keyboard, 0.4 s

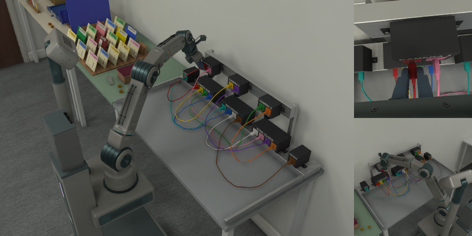R 106 1050 1785, 41 88 25, 54 -1 -84, 13. Base. Camera 1279, -1 62 79, 100 2 0

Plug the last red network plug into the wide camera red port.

> d7 f2 w4 x13
